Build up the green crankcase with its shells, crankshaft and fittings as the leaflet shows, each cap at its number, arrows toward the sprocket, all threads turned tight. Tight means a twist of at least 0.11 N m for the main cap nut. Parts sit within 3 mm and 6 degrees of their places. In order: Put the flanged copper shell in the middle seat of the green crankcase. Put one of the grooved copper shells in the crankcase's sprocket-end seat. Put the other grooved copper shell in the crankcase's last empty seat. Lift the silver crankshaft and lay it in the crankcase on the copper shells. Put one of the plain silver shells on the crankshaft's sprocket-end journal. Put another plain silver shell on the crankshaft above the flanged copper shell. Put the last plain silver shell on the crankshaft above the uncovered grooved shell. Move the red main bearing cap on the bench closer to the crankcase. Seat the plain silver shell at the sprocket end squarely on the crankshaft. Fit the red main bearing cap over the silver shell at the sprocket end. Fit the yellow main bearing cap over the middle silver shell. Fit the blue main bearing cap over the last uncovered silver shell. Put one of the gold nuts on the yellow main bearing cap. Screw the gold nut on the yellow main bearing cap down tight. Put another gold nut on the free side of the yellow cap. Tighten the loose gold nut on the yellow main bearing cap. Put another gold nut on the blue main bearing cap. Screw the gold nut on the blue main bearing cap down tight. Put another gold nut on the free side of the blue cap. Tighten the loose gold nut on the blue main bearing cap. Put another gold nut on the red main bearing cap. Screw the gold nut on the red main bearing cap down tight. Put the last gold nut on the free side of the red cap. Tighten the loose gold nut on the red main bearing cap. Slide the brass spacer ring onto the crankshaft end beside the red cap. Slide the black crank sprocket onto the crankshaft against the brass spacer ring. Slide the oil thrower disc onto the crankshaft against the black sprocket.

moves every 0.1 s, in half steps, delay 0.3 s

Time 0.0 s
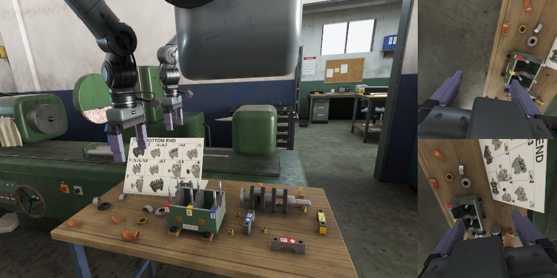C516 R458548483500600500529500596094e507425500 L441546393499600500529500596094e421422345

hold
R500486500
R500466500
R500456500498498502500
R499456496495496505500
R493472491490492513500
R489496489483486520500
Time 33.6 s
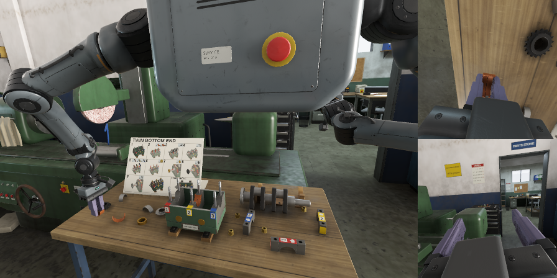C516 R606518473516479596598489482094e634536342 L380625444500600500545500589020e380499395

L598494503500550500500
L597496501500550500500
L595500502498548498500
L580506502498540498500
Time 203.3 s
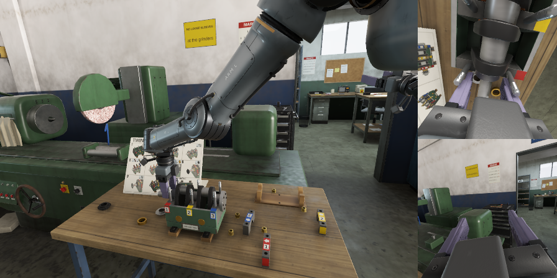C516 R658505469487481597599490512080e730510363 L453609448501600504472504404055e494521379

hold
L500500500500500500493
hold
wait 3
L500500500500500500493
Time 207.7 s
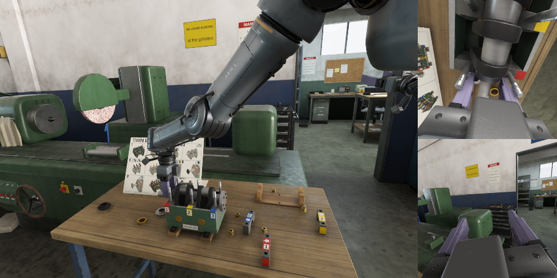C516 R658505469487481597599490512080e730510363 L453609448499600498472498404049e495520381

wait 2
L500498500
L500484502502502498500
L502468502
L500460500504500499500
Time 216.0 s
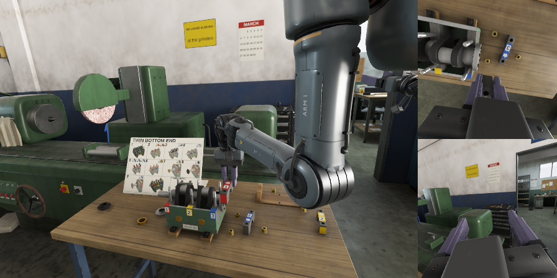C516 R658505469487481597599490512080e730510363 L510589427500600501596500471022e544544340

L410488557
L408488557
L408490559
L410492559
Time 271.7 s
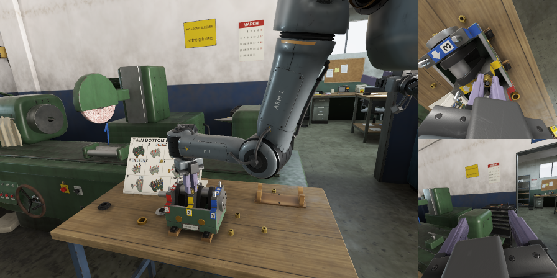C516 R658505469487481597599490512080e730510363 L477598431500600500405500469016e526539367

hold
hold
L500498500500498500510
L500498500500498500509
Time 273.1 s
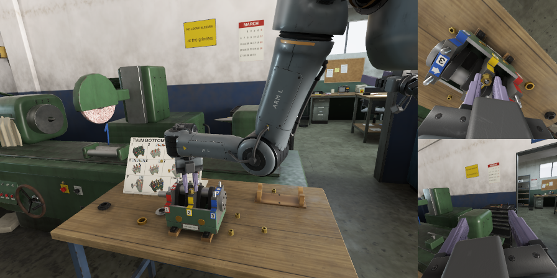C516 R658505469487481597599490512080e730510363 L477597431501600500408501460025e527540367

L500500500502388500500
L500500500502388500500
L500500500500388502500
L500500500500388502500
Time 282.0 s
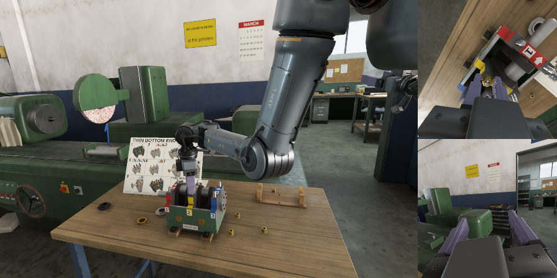C516 R658505469487481597599490512080e730510363 L477598431500600500473500596025e526541363

hold
L498500500500500500475
hold
hold
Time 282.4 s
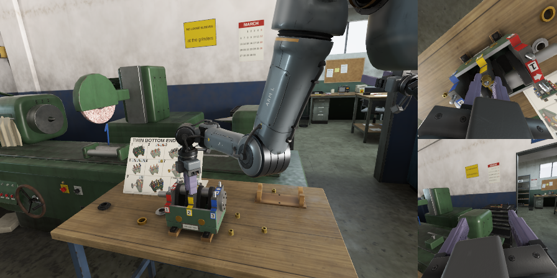C516 R658505469487481597599490512080e730510363 L477598431500600500452500588025e525540365

hold
L500498502
hold
L500498502500504502500
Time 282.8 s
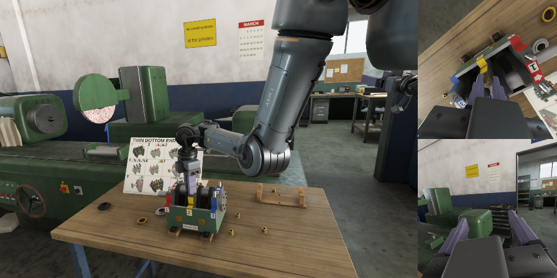C516 R658505469486481597599490512080e730510363 L476598431500600500451500587017e525540365

L500498502500540500500
L500498502500586500500
L500498502500608500500
L500498502500612500500
L500498500498612500500
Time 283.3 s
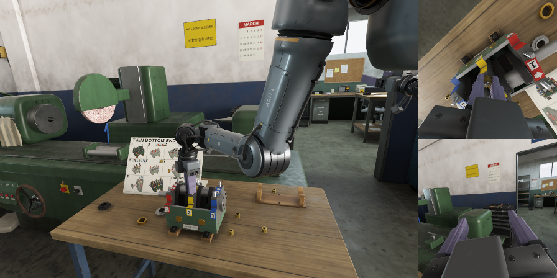C516 R658505469486481597599490512080e730510363 L476598431500600500472500596016e526541363

L500498500498614500500
L500498500498614500500
L500498500498612500500
L500498498498612500500
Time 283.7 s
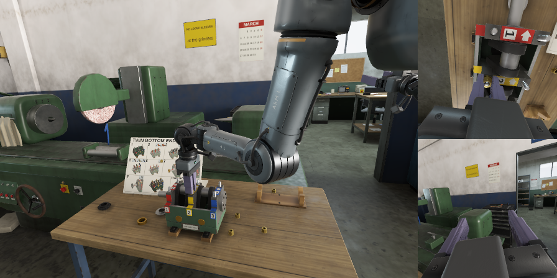C516 R658505469487481597599490512080e730510363 L476598431500600500555500584016e529542360

L498498498498612500500
L498498498498612500500
L498498498498614502500
L496498497498614502500
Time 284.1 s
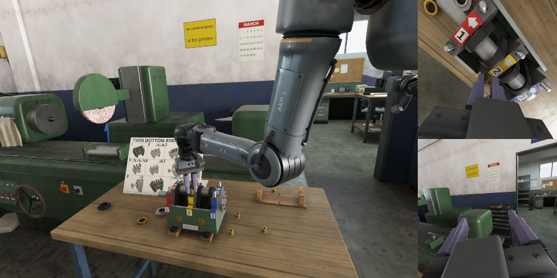C516 R658505469487481597599490512080e730510363 L477598431500600501599500512016e531542359

L496498497498612500500
L496498499498612500500
L496498499498612502500
L494500499500612502500
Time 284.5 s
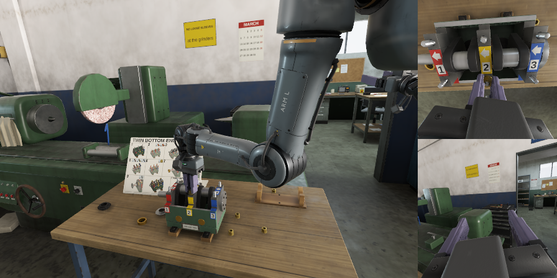C516 R658505469487481597599490512080e730510363 L477598431500600500579500439016e532542359

L494500499500612500500
L494500501498612500500
L494500501498614502500
L494500501500614502500
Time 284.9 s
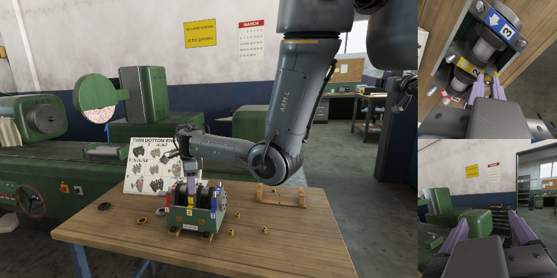C516 R658505469486481597599490512080e730510363 L477598431500600500494500400016e530541363

L496500501500612500500
L496500503500612500500e478492513
L496500503500610500500
L496498503500572500500e487498504
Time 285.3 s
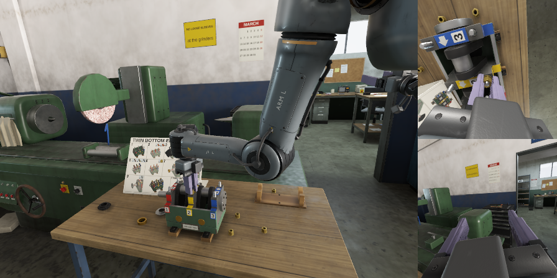C516 R658505469486481597599490512080e730510363 L477598430500600500420500441016e527540367

L497498504500526502500
hold
L497498504500500500500
hold
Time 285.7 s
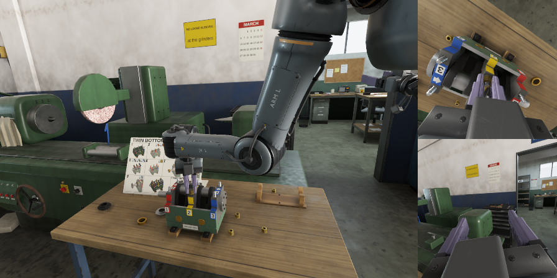C516 R658505469486481597599490512080e730510363 L477598430500600500400500501016e524539368

hold
L500500502500500500500
hold
hold
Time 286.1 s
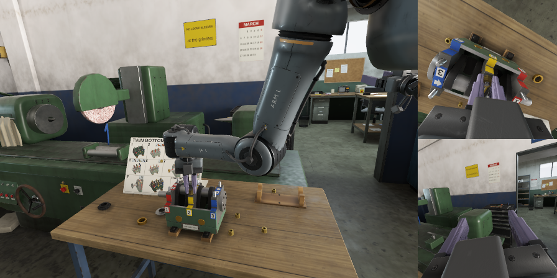C516 R658505469487481597599490512080e730510363 L477598430500600500400500503016e524539368

hold
L500500500500500500500
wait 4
L500500502500498500510
L498498502500498500509
L497498504502498500500
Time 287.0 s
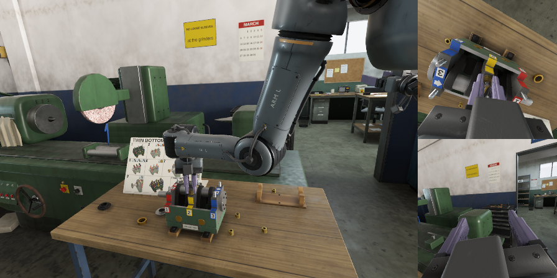C516 R658505469487481597599490512080e730510363 L477598430500600500400500504016e524539368

hold
hold
hold
L500498498500478500500
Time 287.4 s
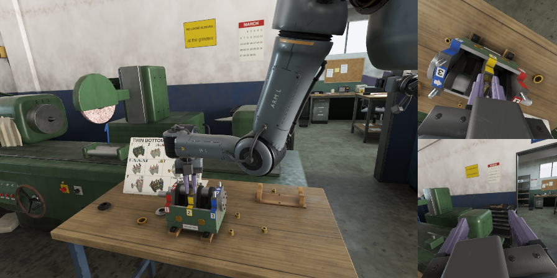C516 R658505469487481597599490512080e730510363 L477598430500600500400500503017e524539368

L500496498500432500500
L502496500500398500500
L502498500500388500500
L500498500500388502500
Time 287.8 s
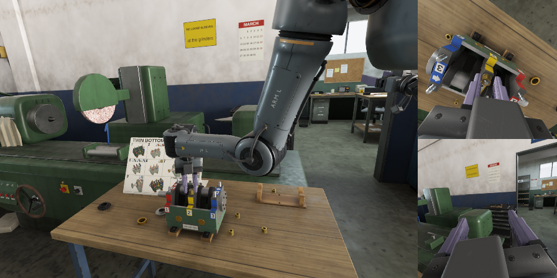C516 R658505469487481597599490512080e730510363 L476597431500600500402500478025e526539367

L500500500502388502500
L500500500502386502500
L500500500500386500500
L500500500500388500500
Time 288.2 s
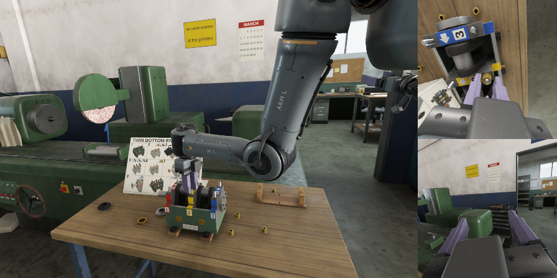C516 R658505469487481597599490512080e730510363 L476597431500600500444500417025e529541365

L500500500502388502500
L500500500502388502500
L500500500500388500500
L500500500500386500500
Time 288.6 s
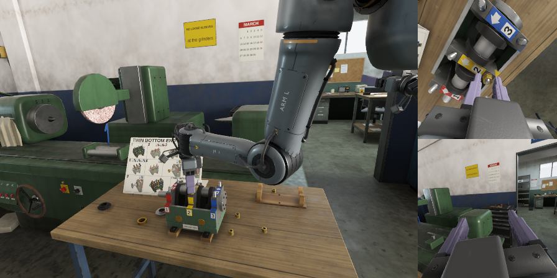C516 R658505469487481597599490512080e730510363 L476597431500600500528500404025e531542361

L500500500502388500500
L500500500502388500500
L500500500500388500500
L500500500500386500500
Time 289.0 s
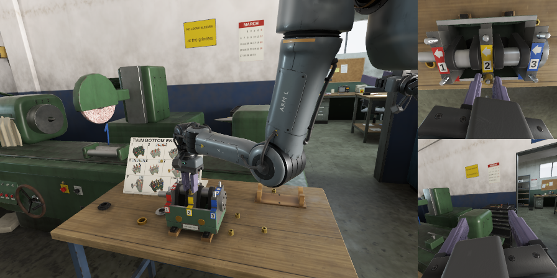C516 R658505469487481597599490512080e730510363 L476597431500600500595500470025e532542359

L500500500500386500500
L500500500500388500500
L500500502500388500500
L500500500500388500500
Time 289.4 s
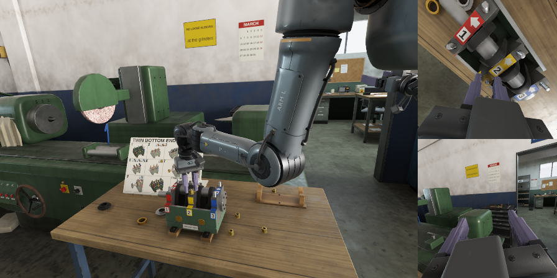C516 R658505469487481597599490512080e730510363 L476597431500600500584500554025e530542359

L498500500500388502500e482494518
L498500500500388502500
L500502502502386500500
L500504500502408500500
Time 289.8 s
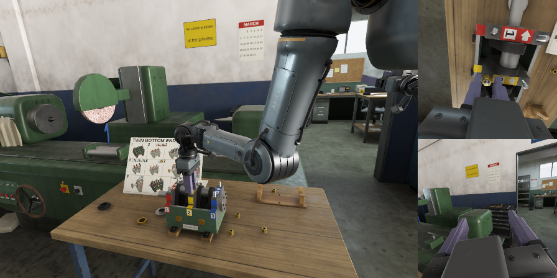C516 R658505469487481597599490512080e730510363 L476597431500600500524500597025e528541360

L502504500500456500500
hold
L500500500
hold
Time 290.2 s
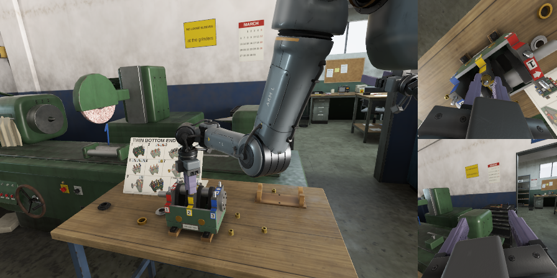C516 R658505469487481597599490512080e730510363 L476598431499600501453499588025e526540365

L500500500500500500475
hold
hold
hold
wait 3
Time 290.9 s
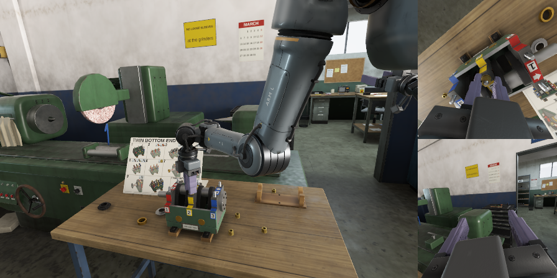C516 R658505469487481597599490512080e730509363 L476598431499600500452499587023e525540365

hold
L498498502500522500500
L498498502500566500500
L498500502500598500500
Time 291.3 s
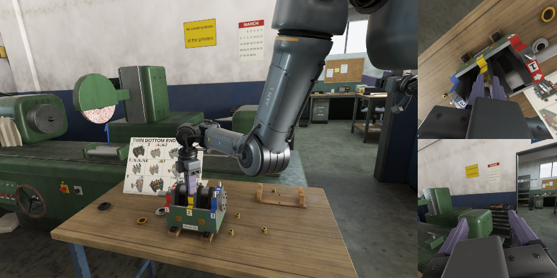C516 R658505469487481597599490512080e730509363 L476598431500600500452500588016e525540365

L498500502500610500500
L498500502498612500500
L498500502498610500500
L498498500500610500500
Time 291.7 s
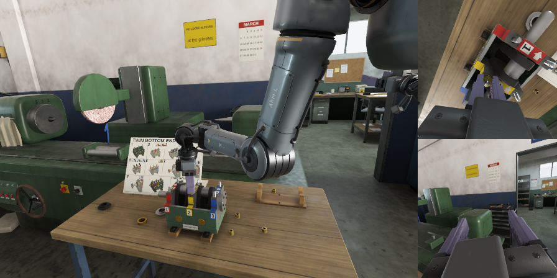C516 R658505469487481597599490512080e730509363 L476598431500600500504500600016e527541363

L498498500500610502500
L498498500500610502500
L498498500498610500500
L498500500498610500500
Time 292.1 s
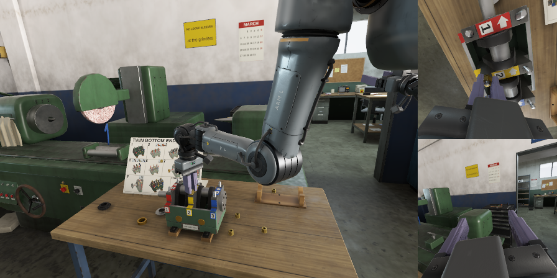C516 R658505469487481597599490512080e730510363 L477598431500600500578500563016e530542360

L498500500500610500500
L496500499500610502500
L496500499498610502500
L496500499498610500500
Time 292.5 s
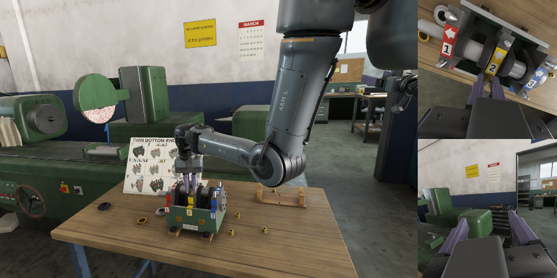C516 R658505469487481597599490512080e730509363 L477598431500600500596500472016e532542359

L496500499500610500500
L496500499500610500500
L496500499500610502500
L496500501500610502500
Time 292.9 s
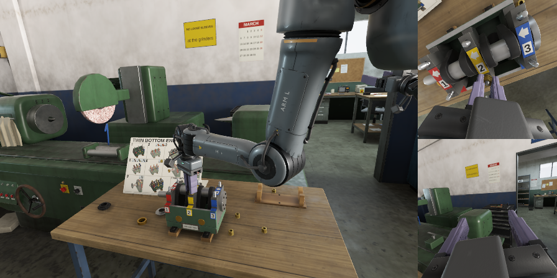C516 R658505469487481597599490512080e730509363 L477598431500600500552500415016e531542360

L496500501498610500500e489496511
L496500501498610500500
L496500501500610500500
L496500501500588500500
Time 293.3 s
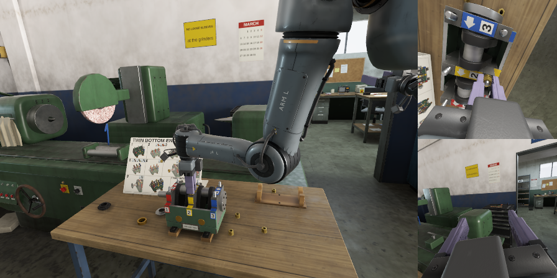C516 R658505469486481597599490512080e730509363 L477598431500600500460500408016e530541363

L496498501500544502500
hold
hold
L496498503500514500500
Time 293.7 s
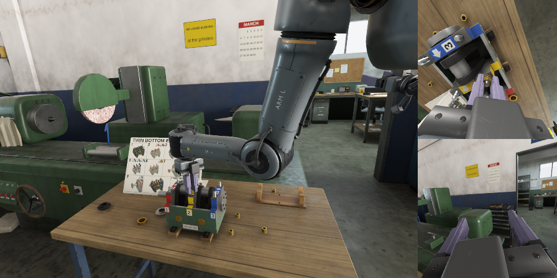C516 R658505469487481597599490512080e730509363 L477598431500600500415500447016e528540365

L496498503500526500500
L496498503502520502500
hold
hold
